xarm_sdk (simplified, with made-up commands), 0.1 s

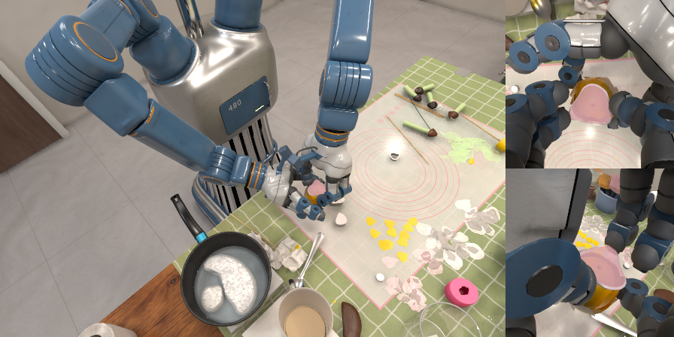R 560 -110 123, 75 58 -32, 66 -70 27, 66, tips 0 -33 115, 15 78 110, -16 32 118. L 566 -109 155, 7 -31 -95, -99 7 -9, 35, tips 0 29 116, 15 -27 117, -15 -29 118. Camera 781 -370 681, -53 29 -80, 64 75 -15
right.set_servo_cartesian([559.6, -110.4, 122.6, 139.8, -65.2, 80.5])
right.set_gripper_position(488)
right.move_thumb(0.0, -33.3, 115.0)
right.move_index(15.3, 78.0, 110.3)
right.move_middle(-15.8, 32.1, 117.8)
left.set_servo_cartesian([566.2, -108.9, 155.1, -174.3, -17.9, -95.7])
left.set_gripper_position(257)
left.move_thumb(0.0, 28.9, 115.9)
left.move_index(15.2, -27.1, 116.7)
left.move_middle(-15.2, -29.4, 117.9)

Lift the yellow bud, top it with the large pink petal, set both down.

right.set_servo_cartesian([559.4, -110.3, 122.8, 139.8, -65.2, 80.5])
right.set_gripper_position(376)
right.move_thumb(0.0, -29.0, 113.9)
right.move_index(15.3, 78.2, 110.3)
right.move_middle(-14.4, 24.5, 115.8)
left.set_servo_cartesian([563.4, -108.6, 150.7, -174.3, -17.9, -95.7])
left.set_gripper_position(229)
left.move_thumb(0.0, 26.9, 115.0)
left.move_index(15.2, -26.5, 116.3)
left.move_middle(-14.7, -26.4, 117.2)
